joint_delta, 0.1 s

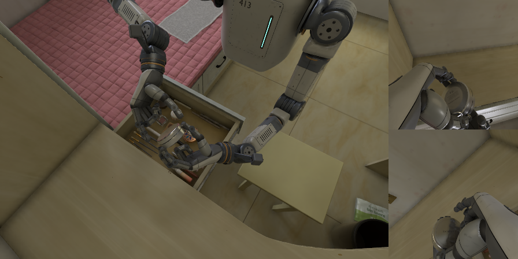R joints 93 58 -93 128 -142 46 -22, 489 -33 984, 33 89 -31, 85 -43 -32, 57, tips 15 -2 125, 15 96 126, 6 44 74, -10 41 66, -21 39 60. L joints 13 7 -12 91 125 -38 14, 492 4 959, -3 -81 59, -99 9 7, 65, tips 15 -8 124, 24 -87 126, 5 -88 125, -10 -43 55, -22 -42 51. Torso joints 460. Camera 596 163 1398, -31 -27 -91, -56 82 -6

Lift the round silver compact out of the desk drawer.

R506503494491516482476498t500502500i500498500m500500500r500500499l500500500 L503500501494503492498486t503461493i498521498m500521496r500500500l500500500
